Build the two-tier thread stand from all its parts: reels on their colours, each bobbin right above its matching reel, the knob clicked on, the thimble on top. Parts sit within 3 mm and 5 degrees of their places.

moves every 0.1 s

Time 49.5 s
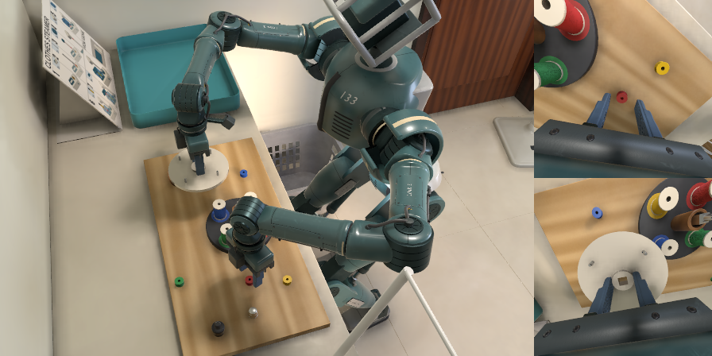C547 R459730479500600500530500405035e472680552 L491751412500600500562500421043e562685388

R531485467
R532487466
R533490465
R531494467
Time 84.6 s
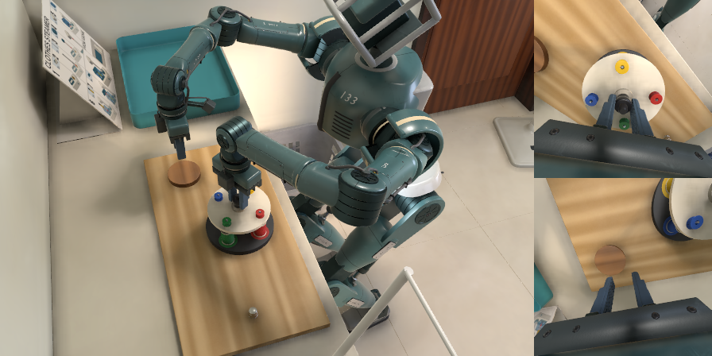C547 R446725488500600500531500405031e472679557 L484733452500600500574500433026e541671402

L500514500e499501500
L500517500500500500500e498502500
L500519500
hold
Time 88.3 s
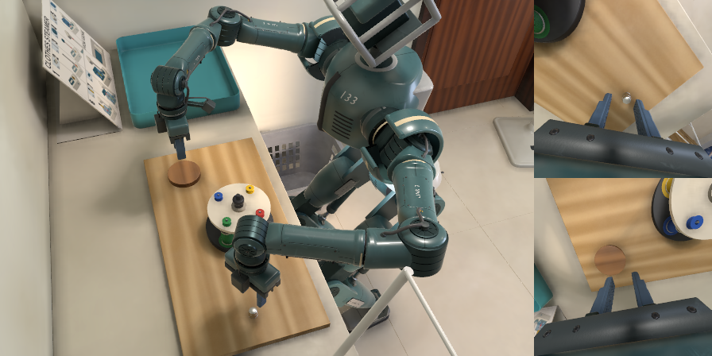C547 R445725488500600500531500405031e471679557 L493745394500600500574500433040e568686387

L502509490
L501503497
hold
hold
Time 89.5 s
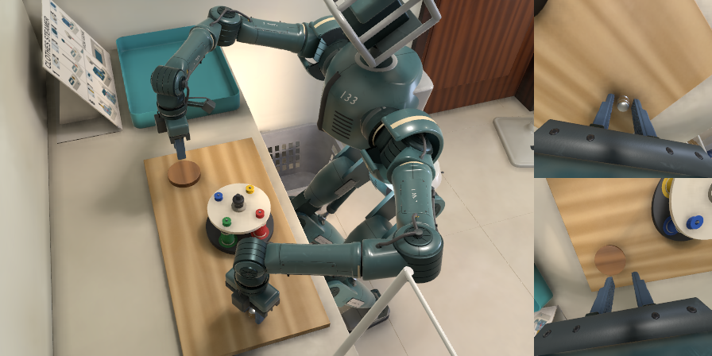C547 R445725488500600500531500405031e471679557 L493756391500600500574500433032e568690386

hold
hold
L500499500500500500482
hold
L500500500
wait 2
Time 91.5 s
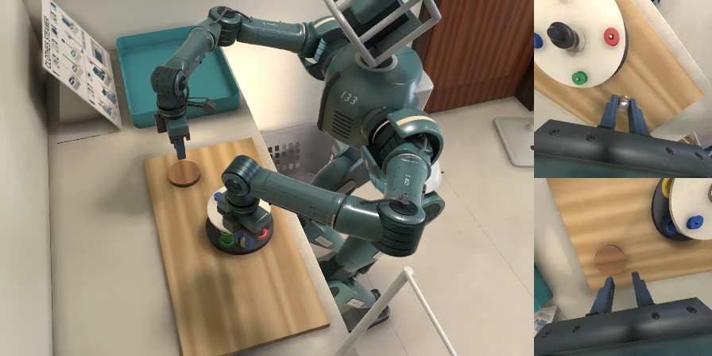C547 R445725488500600500531500405031e471679557 L488732425500600499574500433019e557678392

L493477542e480480515
L493478544
L493482543
L494487540
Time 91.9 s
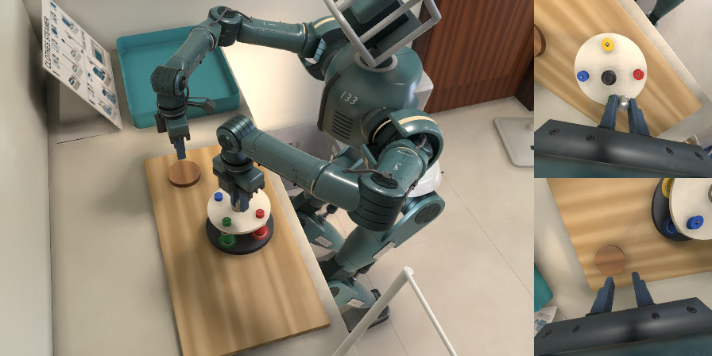C547 R445725488500600500531500405031e472679557 L485723444500600499574500433019e548670399

L495494532
L496502521
L498506511
L499504504
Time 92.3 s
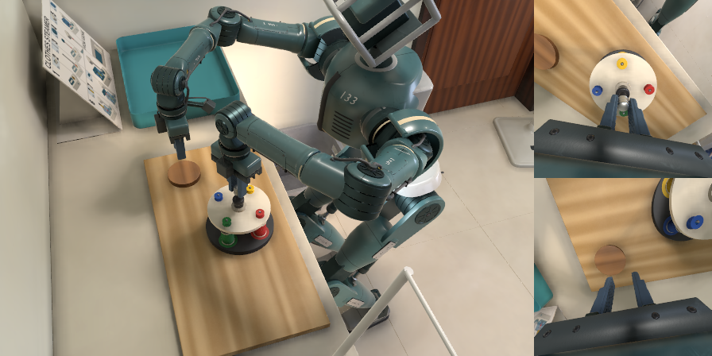C547 R445725488500600500531500405031e472679557 L484724452500600500574500433019e542668403

hold
hold
L500503500e501498500
L501505500e501499500
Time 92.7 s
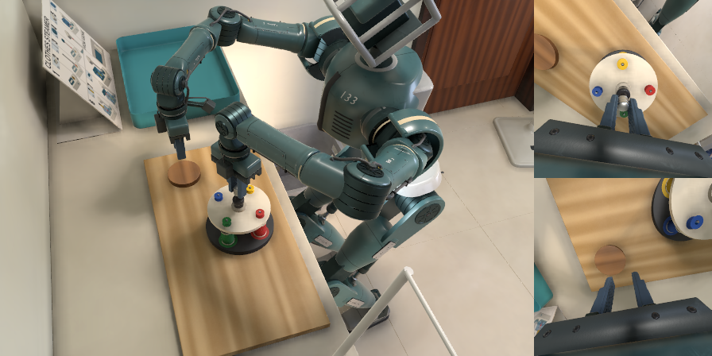C547 R445725488500600500531500405031e472679557 L484724452500600500574500433019e542667403

L500506500e500501499
L500507500e500502499
L500509500
L500509500
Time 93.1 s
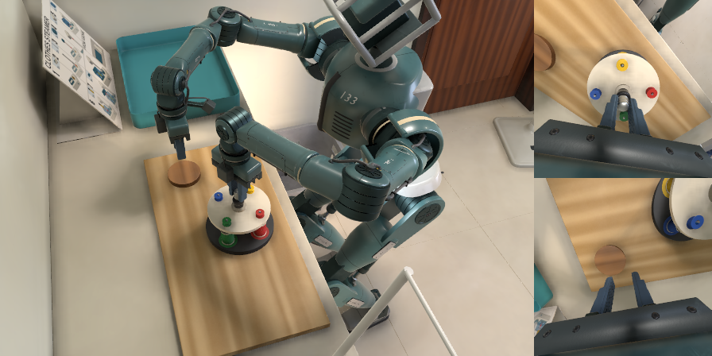C547 R445725488500600500531500405031e471679557 L484728452500600500574500433019e542668403

hold
L500502500
hold
hold
L500500500500500500540
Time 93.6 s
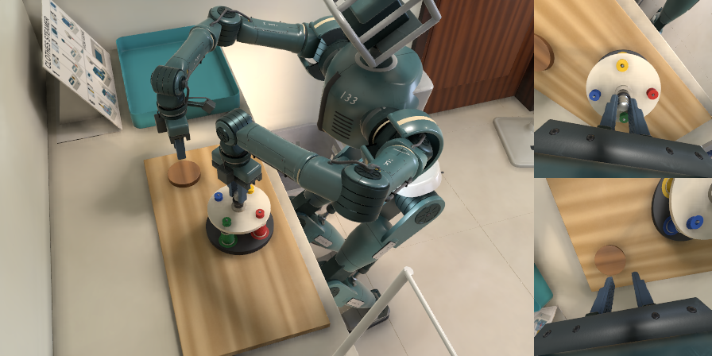C547 R445725488500600500531500405031e472679557 L484729452500600500574500433019e541669403

L500500500500500500540
L500500500500500500540
L500500500500500500533
hold
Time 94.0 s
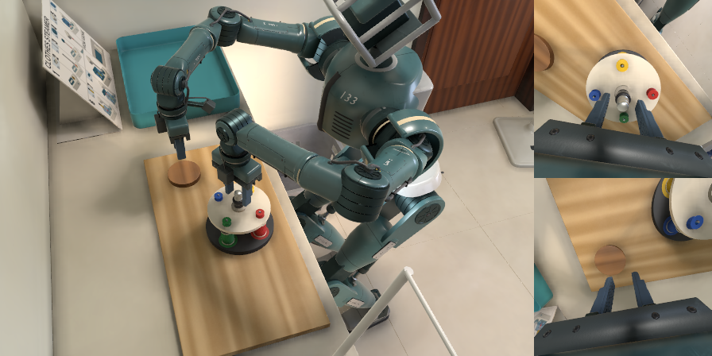C547 R445725488500600500531500405031e472679557 L484729452500600500574500433050e541669403

hold
hold
hold
L501492499
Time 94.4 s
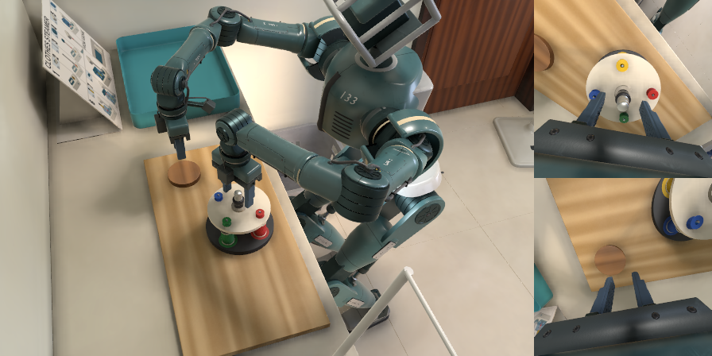C547 R445725488500600500531500405031e472679557 L484728452500600500574500433060e541669403

L502479498
L512471492
L528473483
L539479475e541501480
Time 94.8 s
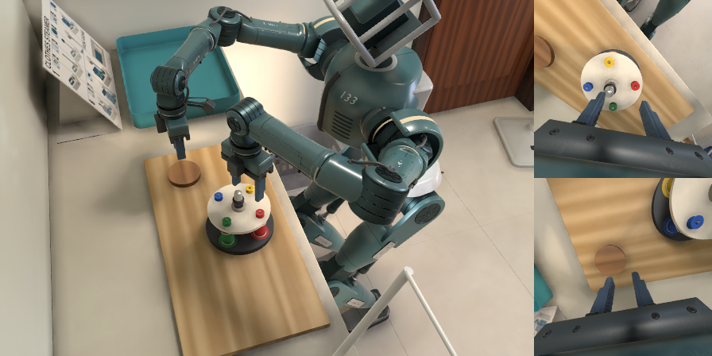C547 R445725488500600500531500405031e472679557 L492717446500600500574500433060e549667400

L543484472e546506479
L540490474e542511482
L533496478e534513486
L522499485
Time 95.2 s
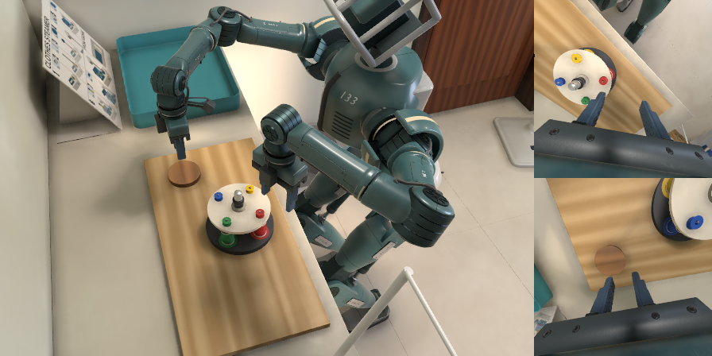C547 R445725488500600500531500405031e472679557 L508713436499600500574501433060e567671392

L510500494
hold
hold
hold
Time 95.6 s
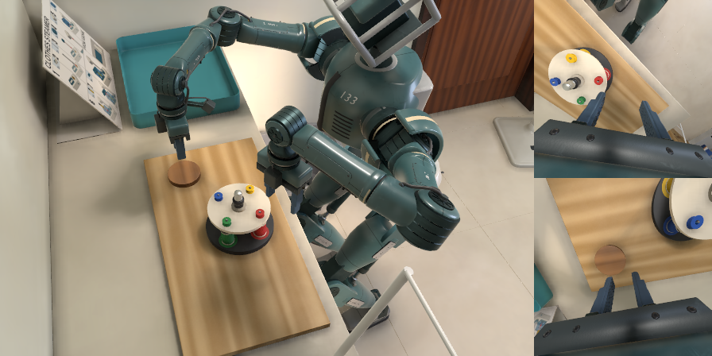C547 R445725488500600500531500405031e471679557 L509713435500600500574500433060e569672391

hold
hold
hold
hold
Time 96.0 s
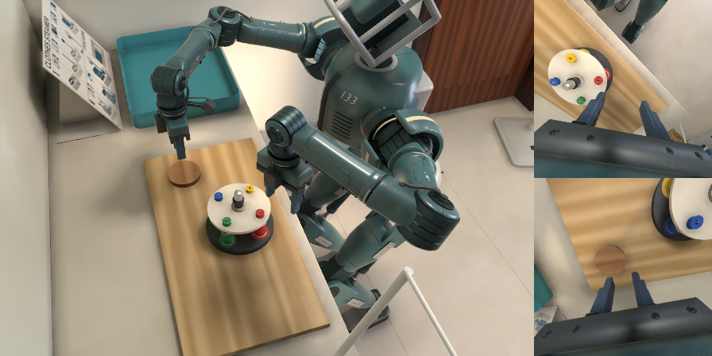C547 R445725488500600500531500405031e472679557 L509713435500600500574500433060e569672391

hold
hold
hold
hold
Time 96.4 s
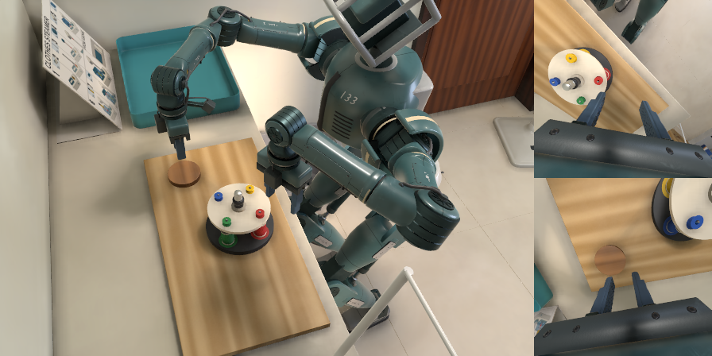C547 R445725488500600500531500405031e472679557 L509713435500600500574500433060e569672391

done
